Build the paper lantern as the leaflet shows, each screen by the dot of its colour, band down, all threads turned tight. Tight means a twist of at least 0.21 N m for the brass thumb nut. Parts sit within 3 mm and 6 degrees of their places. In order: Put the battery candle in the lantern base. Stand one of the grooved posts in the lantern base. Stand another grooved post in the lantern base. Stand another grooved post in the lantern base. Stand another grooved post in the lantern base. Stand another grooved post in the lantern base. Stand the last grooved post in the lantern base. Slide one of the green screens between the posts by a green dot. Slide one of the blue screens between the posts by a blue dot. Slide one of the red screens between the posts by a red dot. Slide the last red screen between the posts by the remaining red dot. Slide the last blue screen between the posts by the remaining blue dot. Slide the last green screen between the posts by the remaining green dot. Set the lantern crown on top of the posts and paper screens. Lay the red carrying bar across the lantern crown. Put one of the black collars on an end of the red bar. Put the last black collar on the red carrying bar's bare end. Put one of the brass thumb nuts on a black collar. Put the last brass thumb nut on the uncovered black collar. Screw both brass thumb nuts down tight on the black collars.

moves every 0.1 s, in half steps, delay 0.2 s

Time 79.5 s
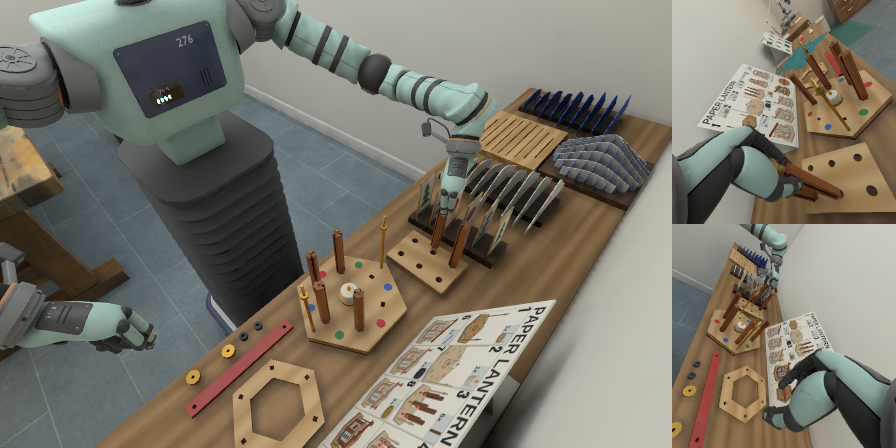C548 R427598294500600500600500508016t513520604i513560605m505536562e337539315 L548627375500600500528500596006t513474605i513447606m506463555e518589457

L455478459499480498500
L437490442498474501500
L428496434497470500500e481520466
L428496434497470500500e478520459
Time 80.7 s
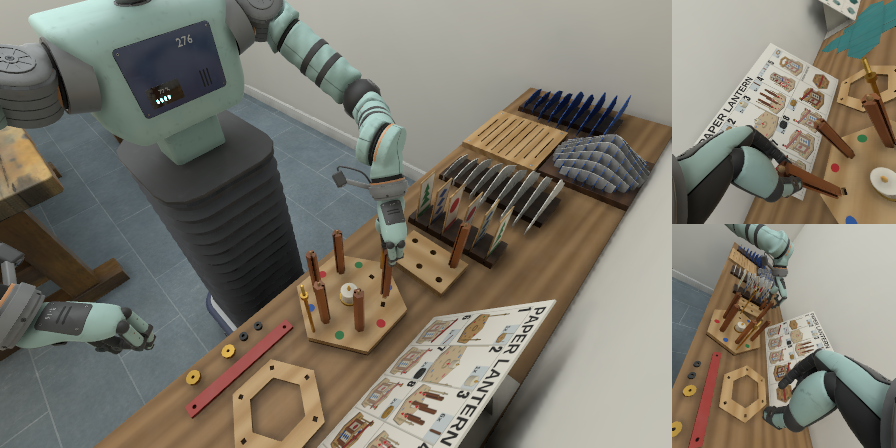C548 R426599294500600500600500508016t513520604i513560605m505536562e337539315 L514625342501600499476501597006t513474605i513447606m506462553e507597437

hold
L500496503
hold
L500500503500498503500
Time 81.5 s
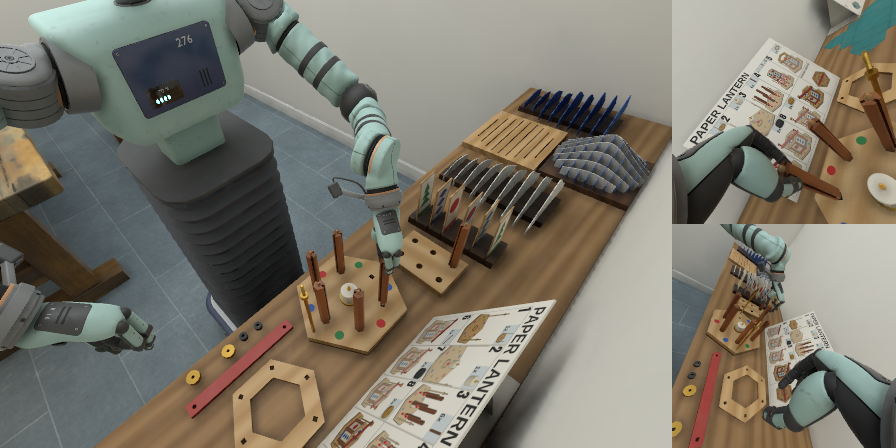C548 R426599294500600500600500508016t513520604i513560605m505536562e337539315 L513628341499600498475501597006t513474605i513447606m506462553e506598438

L500512503
L500508503
hold
hold
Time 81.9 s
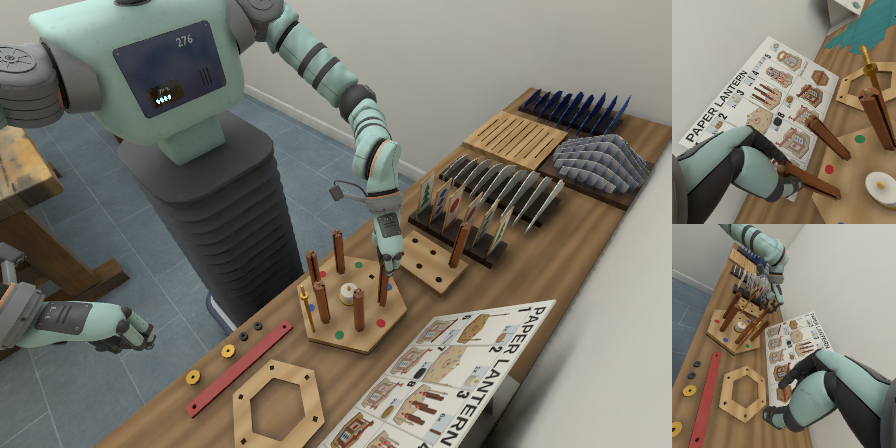C548 R426598294500600500600500508016t513520604i513560605m505536562e337539315 L513631341499600498475502597006t513474605i513447606m506462553e506598438

L500494503
L500488503t500491498i502510497
L500488503
L500492503
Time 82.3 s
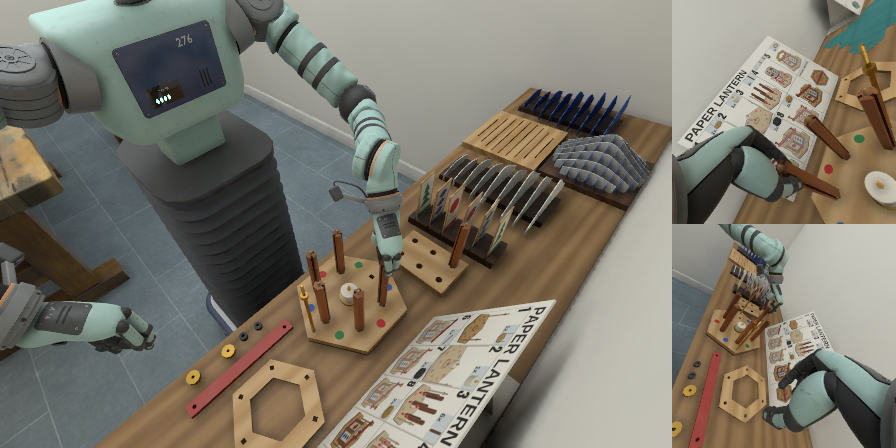C548 R426599294500600500600500508016t513520604i513560605m505536562e337539315 L513630341499600498475501597006t513474605i513447606m506462553e506598438

hold
hold
L500496503502498499500
L502494503502494499500
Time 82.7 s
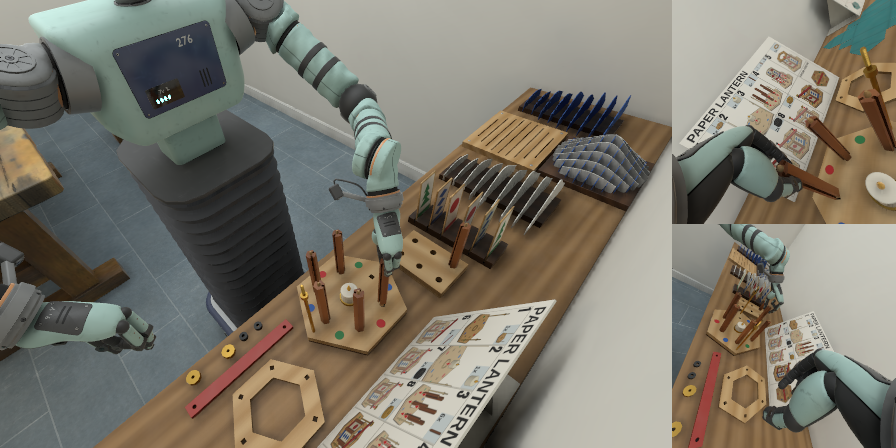C548 R426598294500600500600500508016t513520604i513560605m505536562e337539315 L513629341499600498475501597006t512474605i513448606m506462553e506598438

L502498503
L500502503
L500510503
L500512503
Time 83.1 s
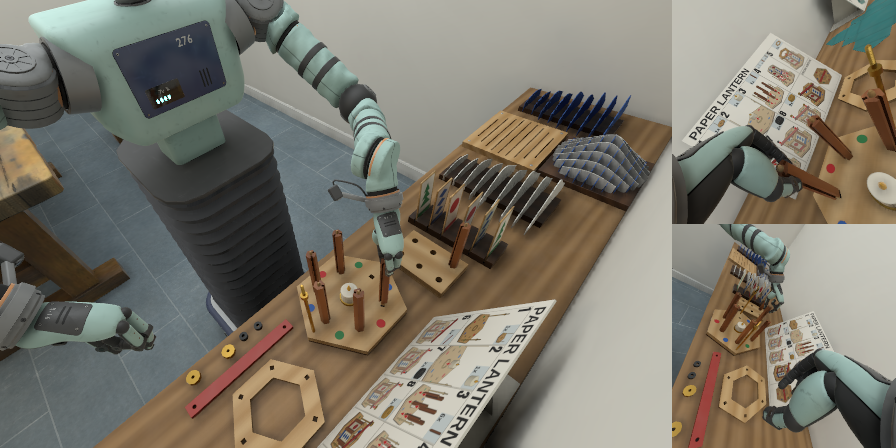C548 R426599294500600500600500508016t513520604i513560605m505536562e337539315 L514630341499600499472501596006t512474605i513448606m506462553e506598437

L500508503
hold
hold
hold
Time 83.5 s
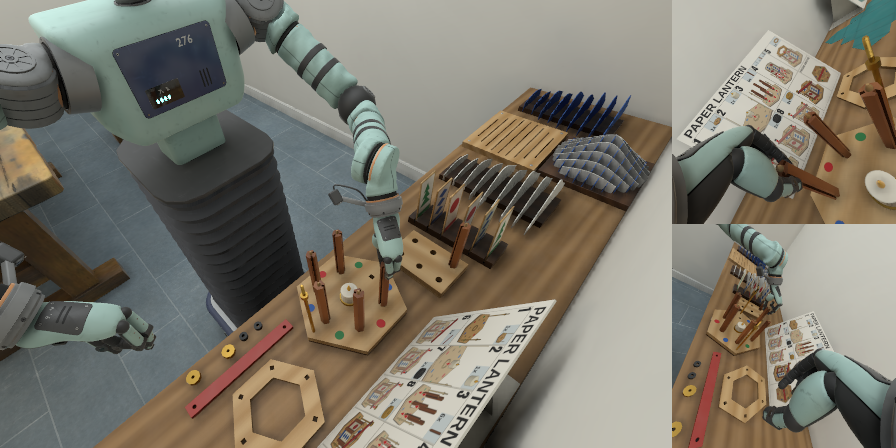C548 R426598294500600500600500508016t513520604i513560605m505536562e337539315 L514632341500600499472501596006t512474605i513448606m506462553e505599437

L500504503
L500510503t501493498i500507498
L498508504500500497500t500498499i500502499
Lt500501500i500499500
Lt500501500
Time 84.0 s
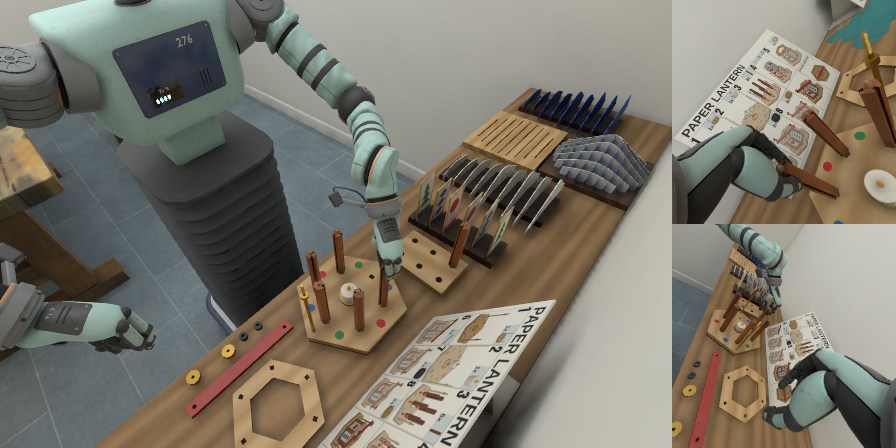C548 R426598294500600500600500508016t513520604i513560605m505536562e337539315 L514634341500600499472501596007t512474605i513448606m506462553e505599437

Lt500502500i500498500
Lt500502500i500498500
Lt500506500i500495500m500500501
Li500495500m500501505
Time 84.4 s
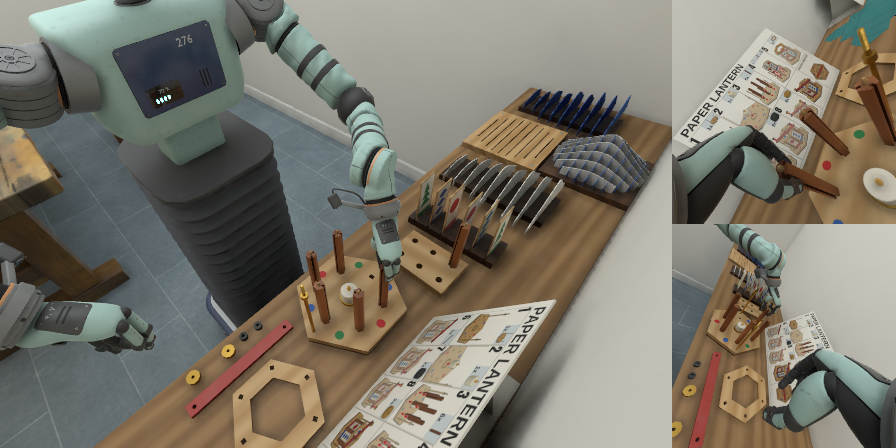C548 R426598294500600500600500508016t513520604i513560605m505536562e337539315 L514634341501600499472501596010t512476605i513445606m506462553e505599438

Lt501503500i500497500m500500505
Lm500500505
Lm500500505
hold
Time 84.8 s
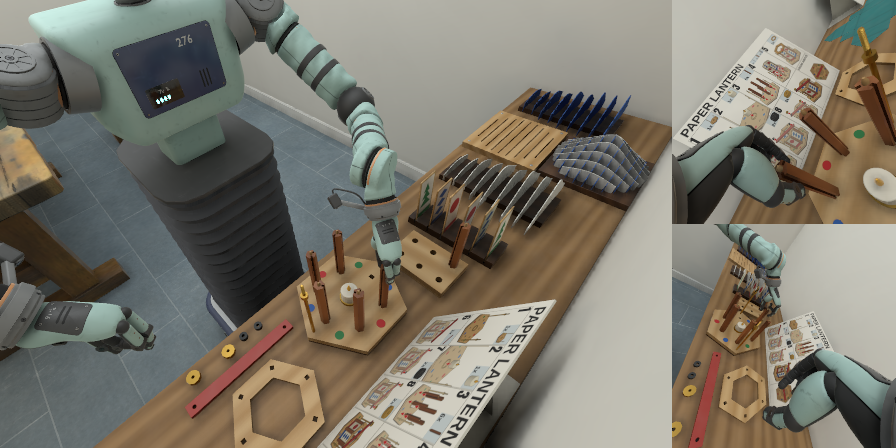C548 R426598294500600500600500508016t513520604i513560605m505536562e337539315 L514634341501600499472501596017t513481605i513441606m506463558e505599438

hold
hold
L500476503
L502454503
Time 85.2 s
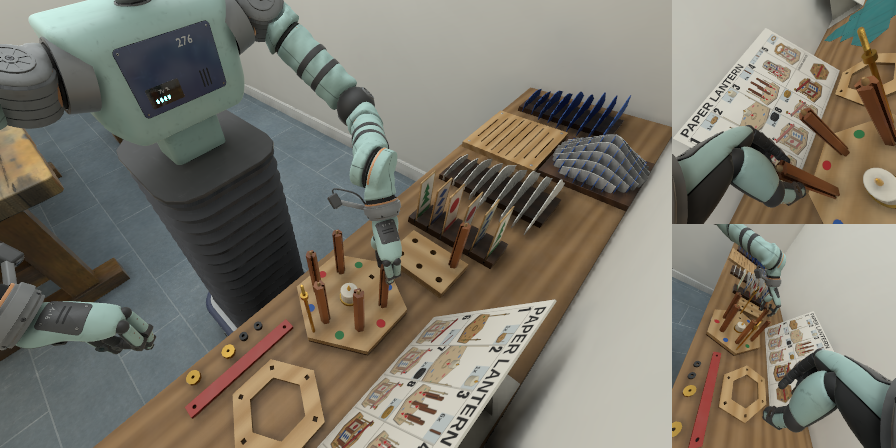C548 R426598294500600500600500508016t513520604i513560605m505536562e337539315 L514634341501600499472501596016t513481605i513441606m506463562e505599438

L519454511500506500500
L537464522498514501500t500501500i500499500
L561476536501522502500
L577486547501528502500
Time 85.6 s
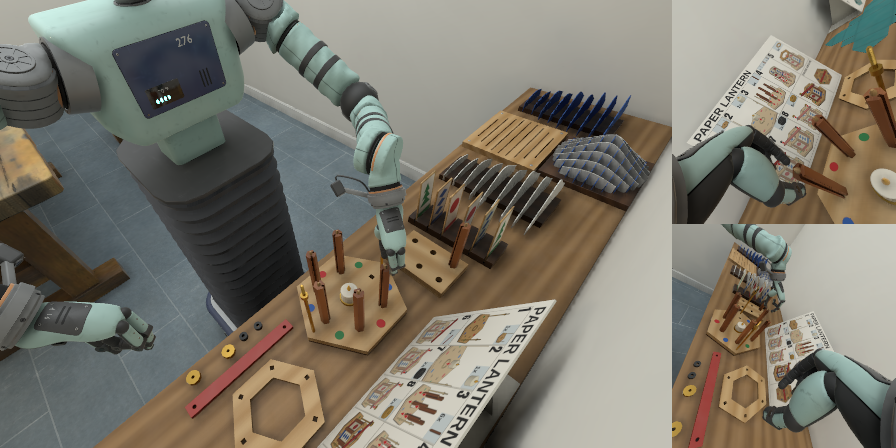C548 R426599294500600500600500508016t513520604i513560605m505536562e337539315 L517626343501600499477501597017t513481605i513441606m506463562e508596439

L584490549500530500500
L582490547500530500500
L582490547500532500500
L582490547500532500500
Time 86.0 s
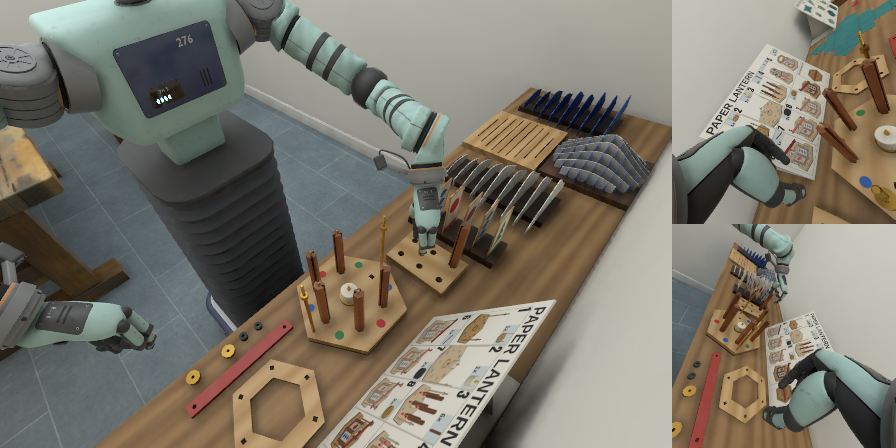C548 R427598294500600500600500508016t513520604i513560605m505536562e337539315 L535624353500600500499500600018t513482605i513440606m506463562e515590445

L582490547500532500500
L578492545500530500500
L556506533502522499500
L532518521502512499500
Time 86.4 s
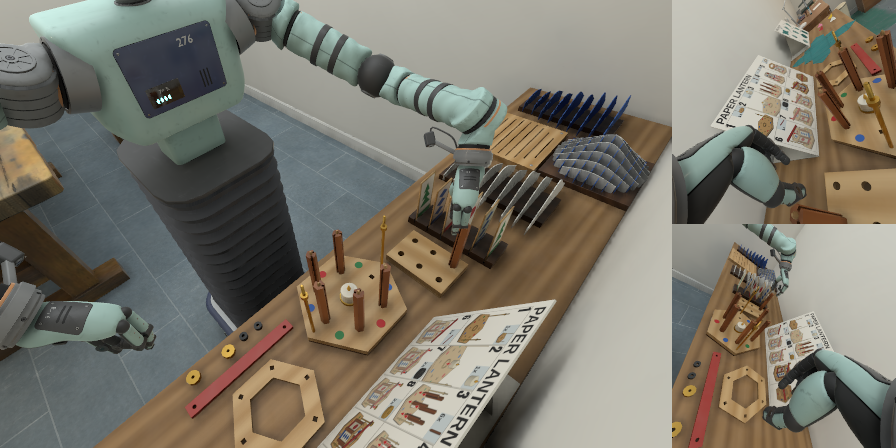C548 R426598294500600500600500508016t513520604i513560605m505536562e336539315 L553622363499600499523501597018t513482605i513440606m506463562e518583443

L511514511
L502504506
hold
hold
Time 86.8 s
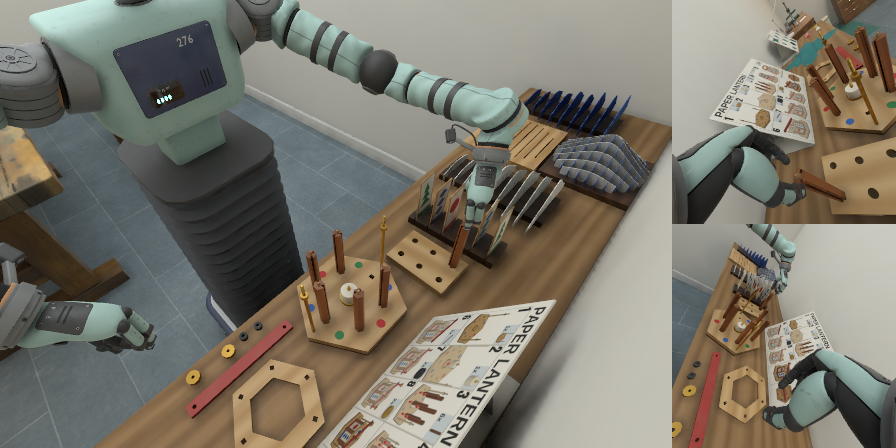C548 R427598294500600500600500508016t513520604i513560605m505536562e336539315 L558625365499600500528500596018t513482605i513440606m506463562e518581440

L497512502500502497500
L496528501500504497500
L497532500
L498528501
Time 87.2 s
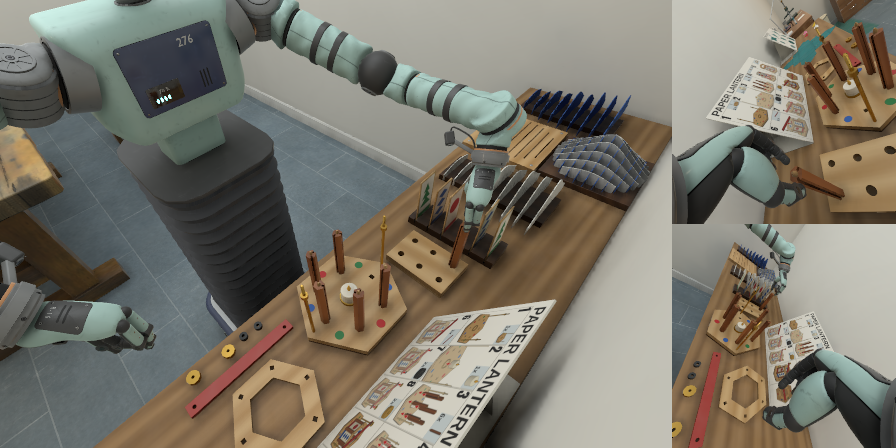C548 R426598294500600500600500508016t513520604i513560605m505536562e336539315 L557629365500600500529500596018t513482605i513440606m506463562e517582440

L498516504
hold
hold
Lt500495500i500504500
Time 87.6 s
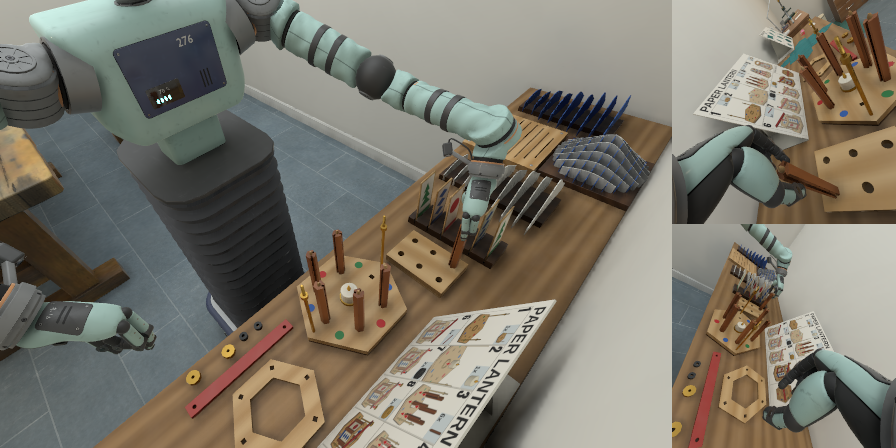C548 R427598294500600500600500508016t513520604i513560605m505536562e336539315 L557633365500600500529499596018t513482605i513440606m506463562e516583438

Lt500493500i500507500
L498496501
Lt500494500i500507500
Lt500494500i500507500m499500501
Lt500497499i500504499
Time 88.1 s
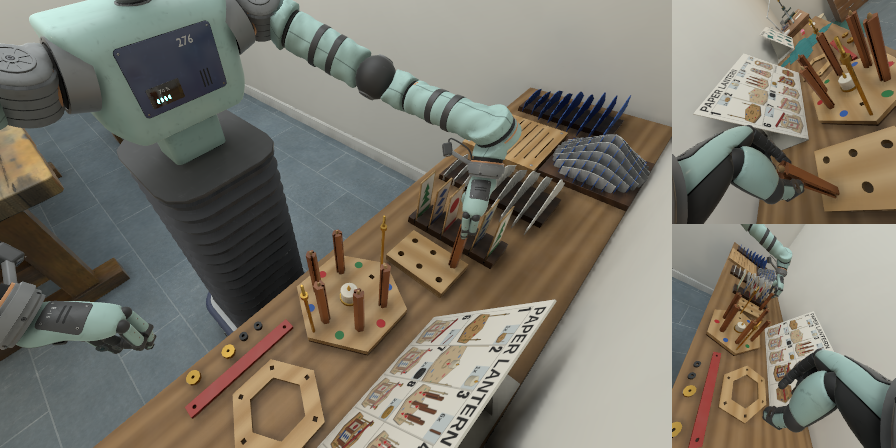C548 R426598294500600500600500508016t513520604i513560605m505536562e336539315 L557633365500600500529499596009t513476605i513446606m506463562e516583438

Lt500493497i501507497m500500499
Lt501490496i502509496m500500497
Lt501490497
L498488504t501490498i501509498m500500497
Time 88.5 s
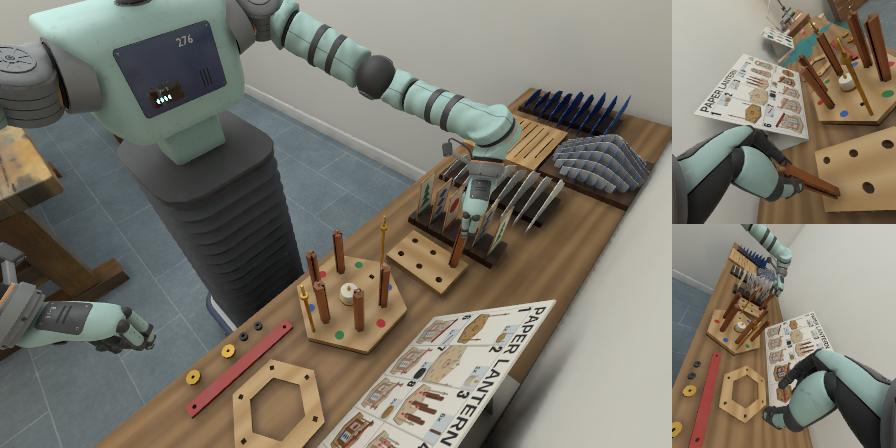C548 R426598294500600500600500508016t513520604i513560605m505536562e336539315 L557633365500600500529499596007t513475605i513448606m505463562e516583438

L498480504m500500497
L497470502
L498464501
L500474503i502510497m500500497
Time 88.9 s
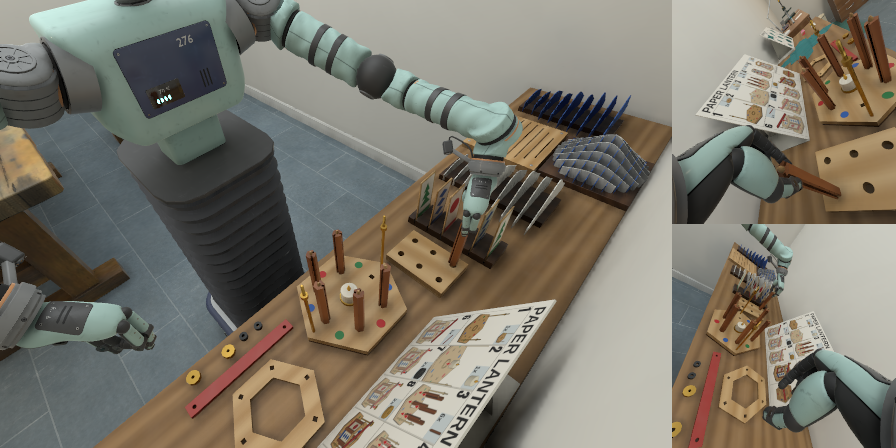C548 R427598294500600500600500508016t513520604i513560605m505536562e336539315 L557631365500600500529499596006t513474605i513448606m505463558e517582439

hold
hold
Lm500500498
L497494502500498500500
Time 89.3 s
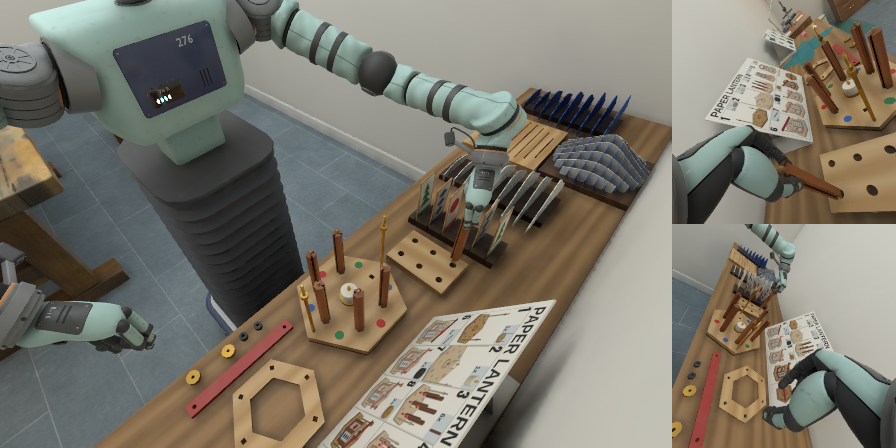C548 R426598294500600500600500508016t513520604i513560605m505536562e336539315 L558627365500600500529499596006t513474605i513448606m505463555e517581440

L490482497500492500500
L482470494500486500500
L470474488500476500500
L462484484500468500500
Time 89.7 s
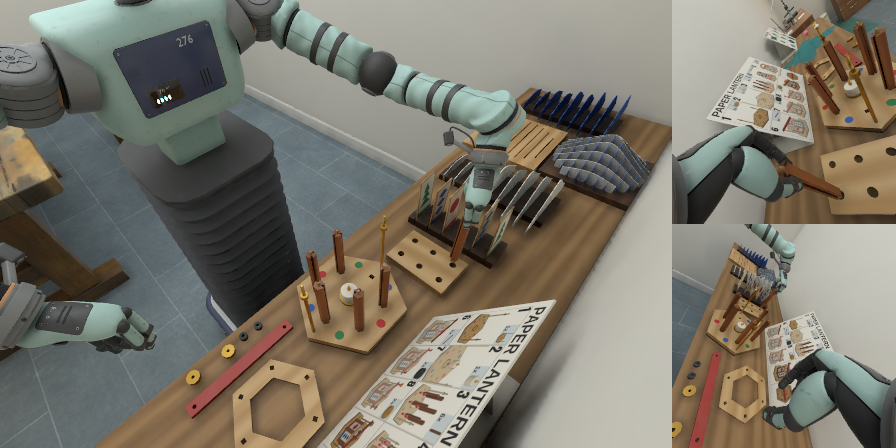C548 R427598294500600500600500508016t513520604i513560605m505536562e336539315 L556625364500600501525499597006t513474605i513448606m505463554e518582442

L457488480499466498500
L456490483499464498500
L458492485498464501500
L456490486498464501500
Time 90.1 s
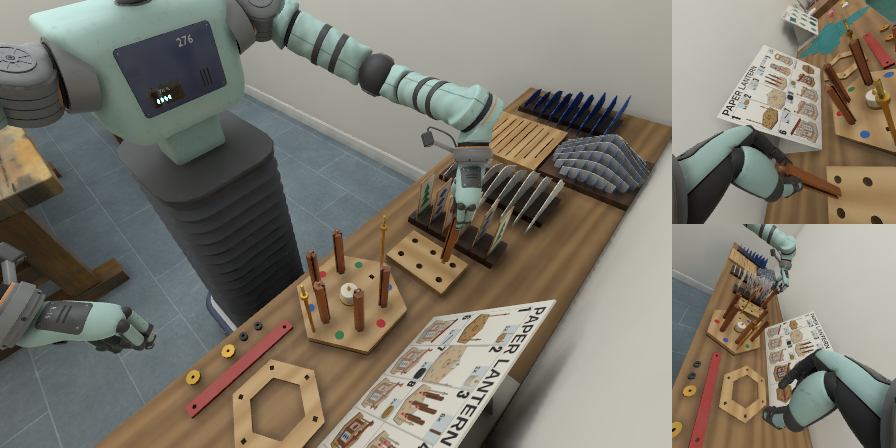C548 R426598294500600500600500508016t513520604i513560605m505536562e336539315 L548622360501600501502499600006t513474605i513448606m505463554e518586448

L456490489500464500500
L457490490500464500500
L455490492498464501500
L455490494500464500500
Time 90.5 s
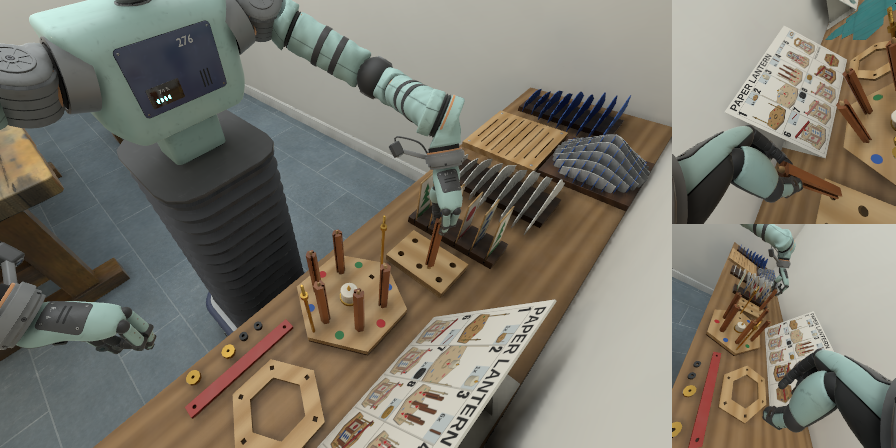C548 R427598294500600500600500508016t513520604i513560605m505536562e337539315 L540620357501600501478499598006t513474605i513448606m505463554e517588450

L456490499500464500500
L456490499500464500500
L456490502500464500500
L455488504500464500500
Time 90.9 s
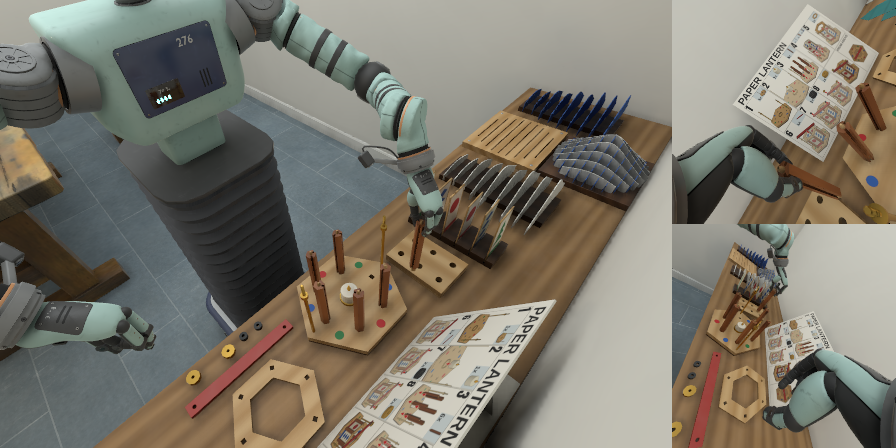C548 R426598294500600500600500508016t513520604i513560605m505536562e337539315 L529619356501600501449500586006t513474605i513448606m505463554e515591447

L455490507500464500500
L455490510499462498500
L455492514500462500500
L458494515500464500500
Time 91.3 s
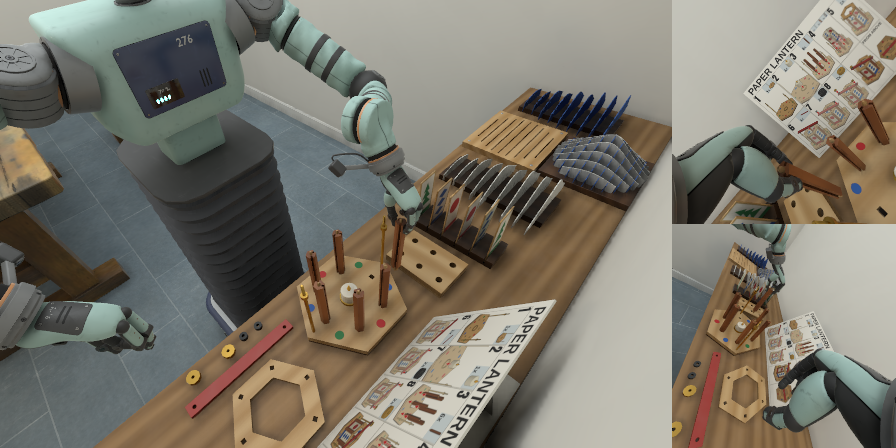C548 R426598294500600500600500508016t513520604i513560605m505536562e337539315 L520617356502600501428500569006t513474605i513448606m505463554e510595443

L464502513500464500500
L471512512502464499500
L482520509500464497500
L489528506499468498500
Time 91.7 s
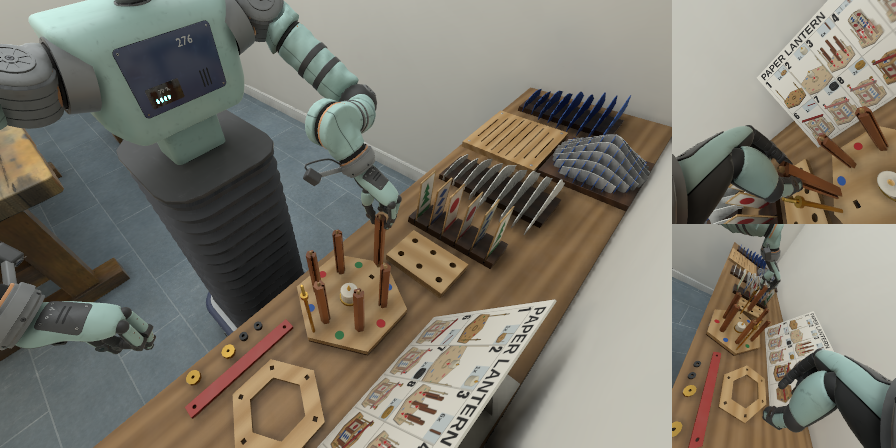C548 R426598294500600500600500508016t513520604i513560605m505536562e337539315 L511617359501600501412501547006t513474605i513448606m505463554e502601437

L494538505500478500500
L498540504500488500500
L501526504
hold
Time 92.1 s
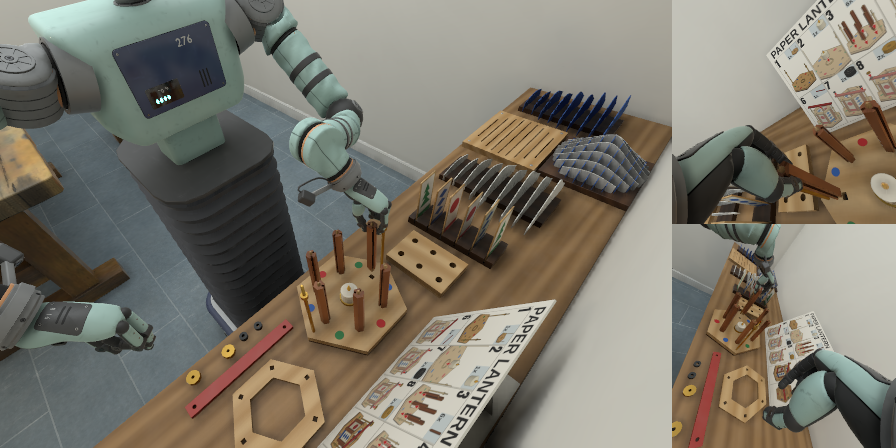C548 R426599294500600500600500508016t513520604i513560605m505536562e337539315 L509625359502600502404501528006t513474605i513448606m505463554e497606436

hold
Lt502490497m500499499
hold
L500500503
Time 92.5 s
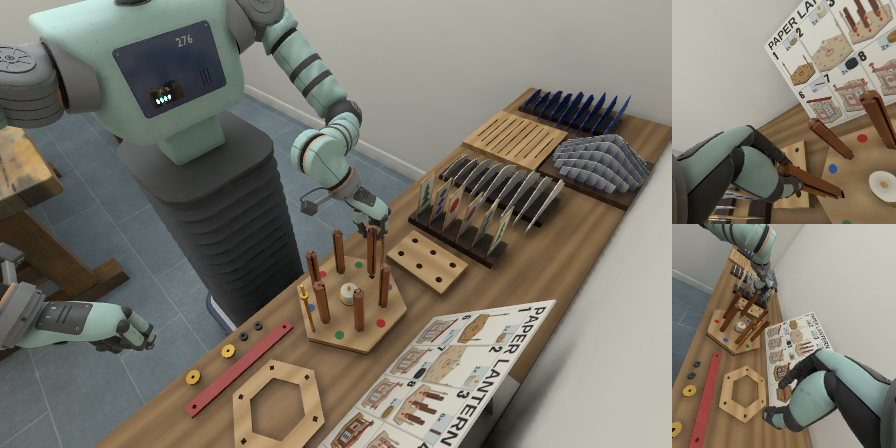C548 R426598294500600500600500508016t513520604i513560605m505536562e337539315 L509627359502600502404501527006t513474605i513448606m505463553e497606436

L500504503
L500506503
L500506503
L500510503
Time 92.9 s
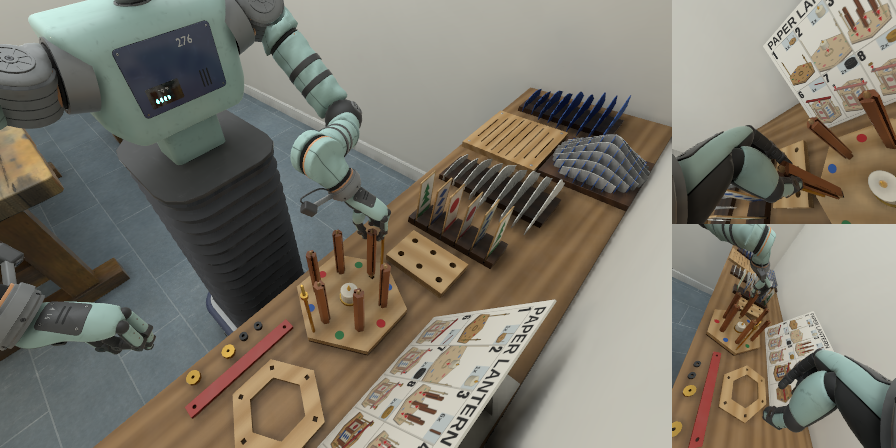C548 R426599294500600500600500508016t513520604i513560605m505536562e337539315 L509628359502600502404501527007t513474605i513448606m505462553e497606436

L500512503
L500508503
hold
hold
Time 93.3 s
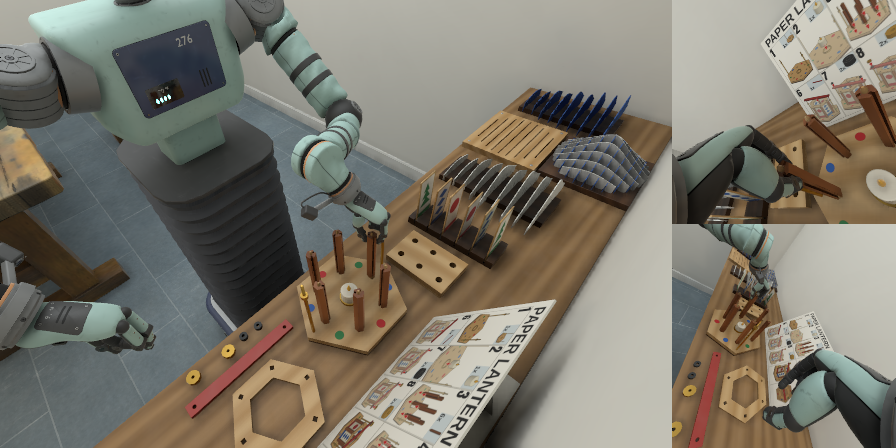C548 R426598294500600500600500508016t513520604i513560605m505536562e337539315 L509630359502600501404502527007t513474605i513448606m505462553e497606437

hold
L500494503
L500488503
L500488503
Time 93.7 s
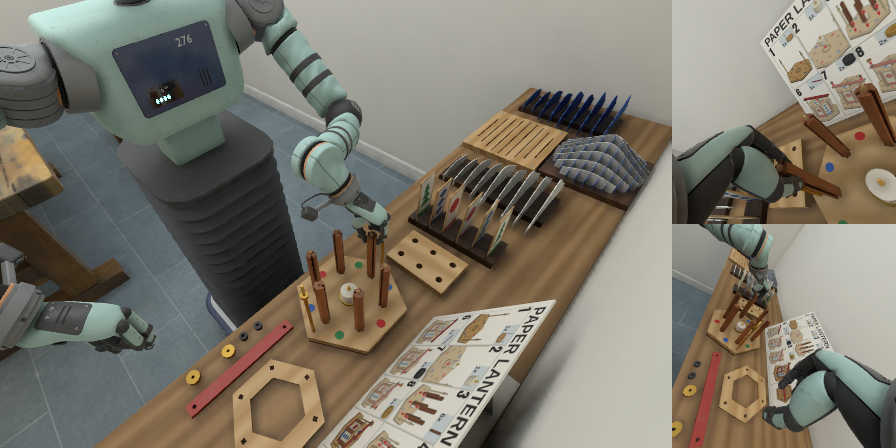C548 R426599294500600500600500508016t513520604i513560605m505536562e337540315 L509630359502600502404501527007t514474605i513448606m505462553e497606437

hold
hold
hold
L501496504499502498500
L502498506498506497500
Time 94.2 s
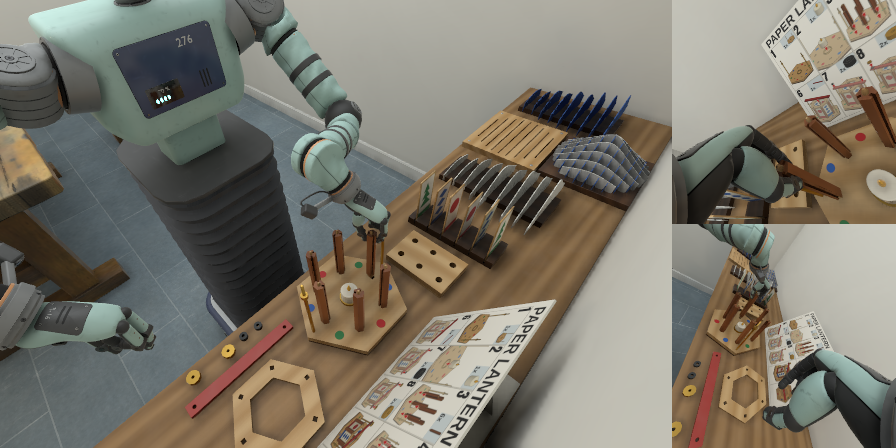C548 R426598294500600500600500508016t513520604i513560605m505536562e337539315 L509629359502600502404501527007t514474605i513448606m505462553e497606437

L502500506
L502502503
L501508502
L500512503
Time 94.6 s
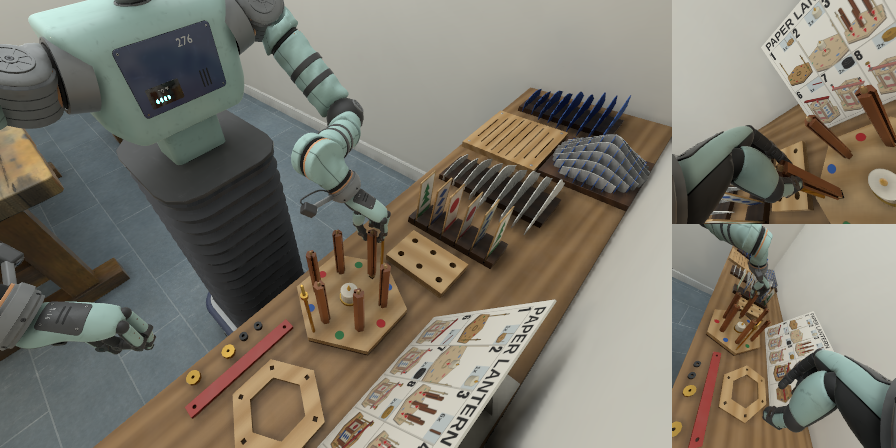C548 R426598294500600500600500508016t513520604i513560605m505536562e337539315 L509630360503600501404503529007t514474605i513448606m505462553e498606438

L498508504
hold
hold
hold
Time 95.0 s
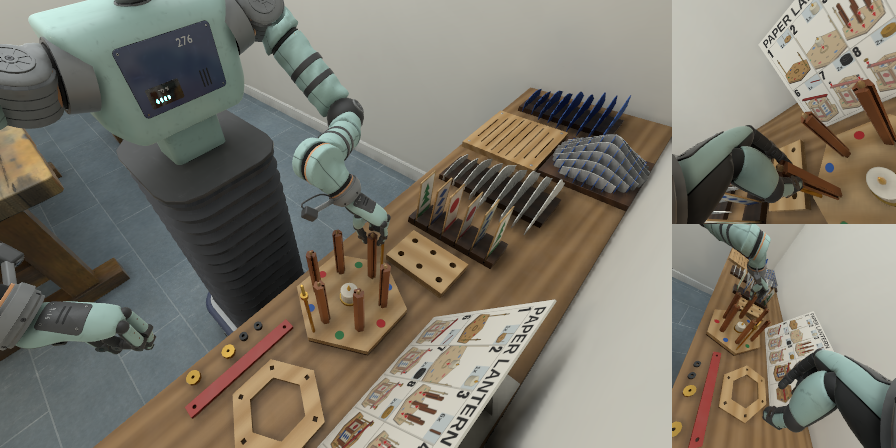C548 R426599294500600500600500508016t513520604i513560605m505536562e337539315 L509632360503600501404503529007t514474605i513448606m505462553e498606439

L501506502
L501512502t500493499i500508498
L500508503t500498499i500503499
Lt500501500i500499500
hold
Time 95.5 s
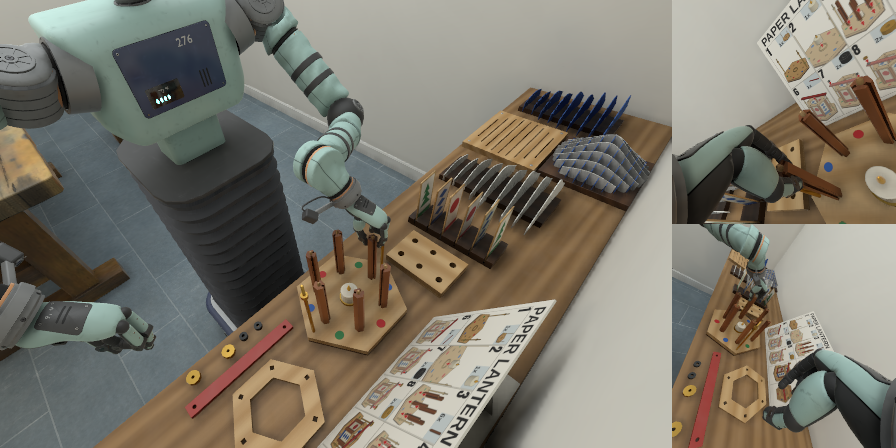C548 R426598294500600500600500508016t513520604i513560605m505536562e337539315 L509634360503600501404503529007t513475605i513448606m505462553e498606439

Lt500501500i500498500
Lt500502500i500498500
Lt500506500i500494500m500500501
Lm500499503
L500496503t500503500m500502506
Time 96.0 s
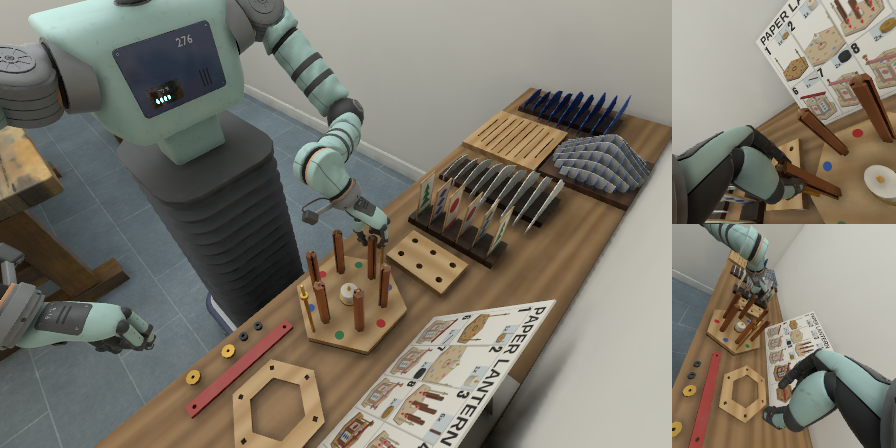C548 R426599294500600500600500508016t513520604i513560605m505536562e337539315 L509634360503600501404503529012t513478605i513444606m505462553e498606439

Li500499499m500502506
Lm500501506
Lm500500504
Lm500500502
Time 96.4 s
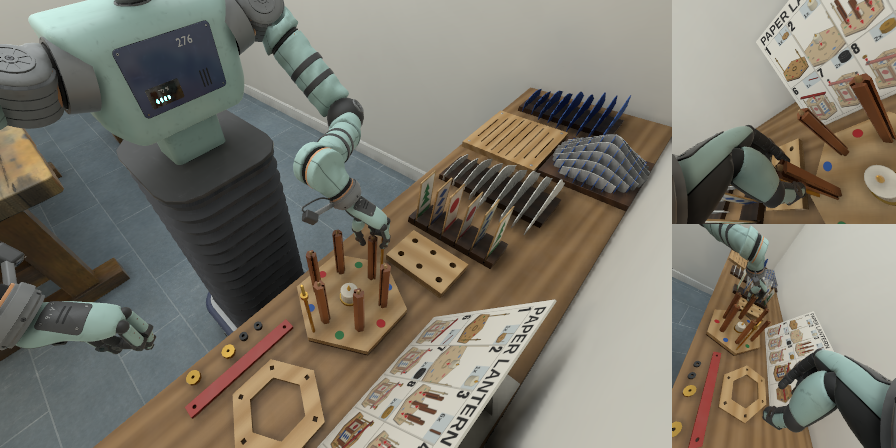C548 R426598294500600500600500508016t513520604i513560605m505536562e337539315 L509634360503600501404503529016t513481605i513441605m505464559e498606439

Lm500500501
Lm500500501
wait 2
L500476503e504494495
L500454503e501492489
L500444503e499494486
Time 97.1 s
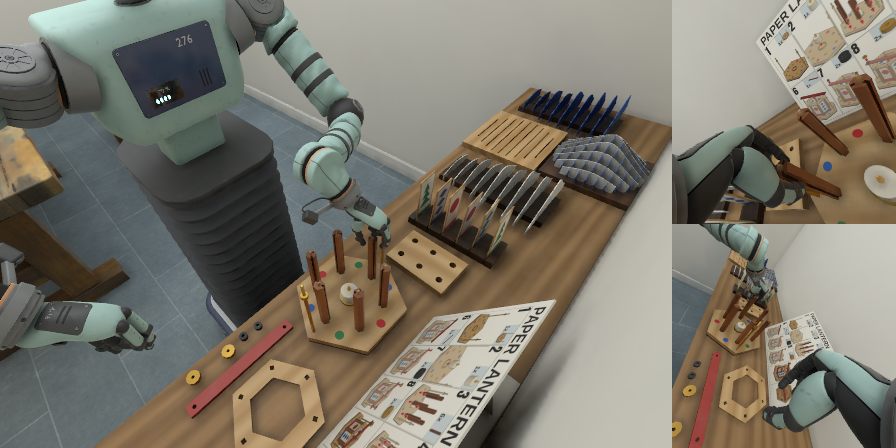C548 R426598294500600500600500508016t513520604i513560605m505536562e337539315 L509634360503600501404503529016t513481605i513440605m505464562e498606439

L501446502
L501466502
hold
hold
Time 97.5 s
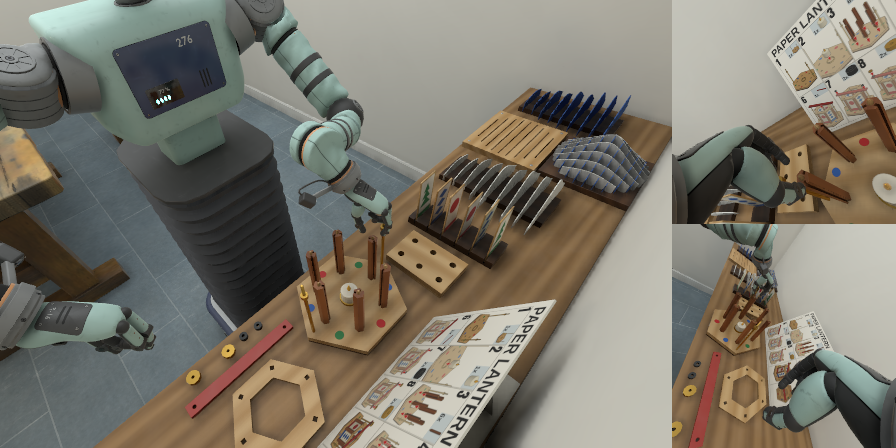C548 R426598294500600500600500508016t513520604i513560605m505536562e337539315 L509623359503600500404503529016t513481605i513440605m505464562e498605436

hold
Li500499501m500500501
Lt499507501i500492502m499500508
Lt499517501i502482501m498489528
Lt500525499i501476498m498465539
Lt500523497i503481498m499453533
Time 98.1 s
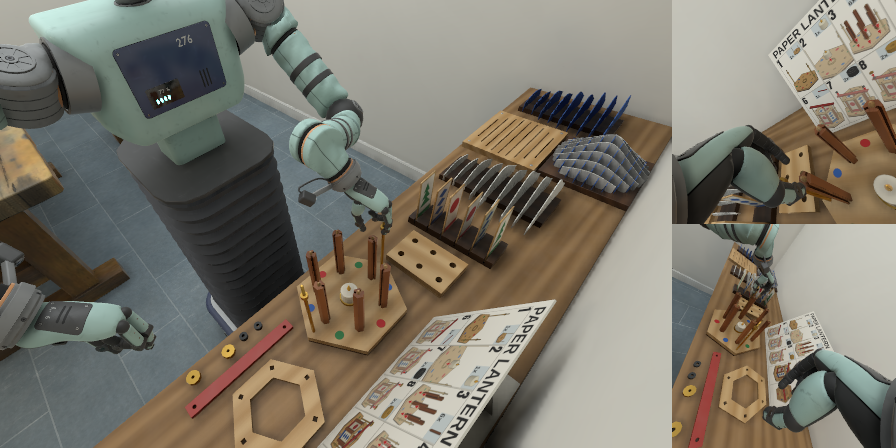C548 R426598294500600500600500508016t513520604i513560605m505536562e337539315 L509623359503600501404503529022t513484605i513435607m505464567e498605436

Li504487498m500461515
Lm500476503
Lm500488499
hold
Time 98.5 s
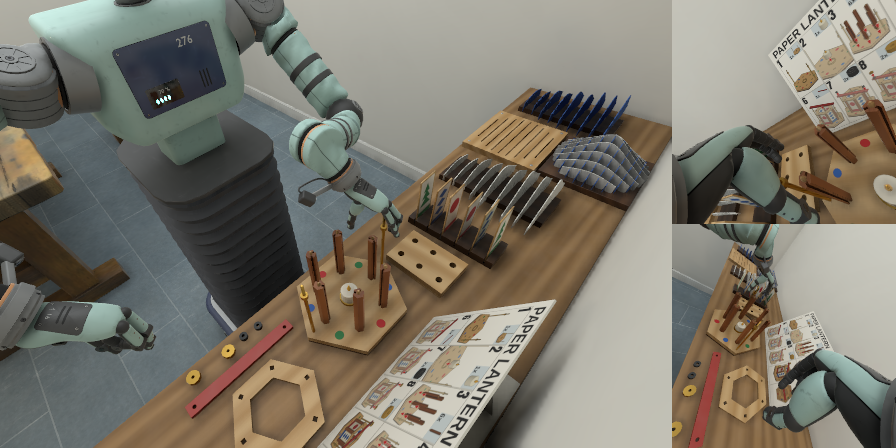C548 R426598294500600500600500508016t513520604i513560605m505536562e337539315 L509623359503600501404503529081t512509603i517412604m503419606e498605436

hold
hold
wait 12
L515498526498506501500t500497501i500502500m500502500
L534500550498512501500t500487502i500507501m500508501
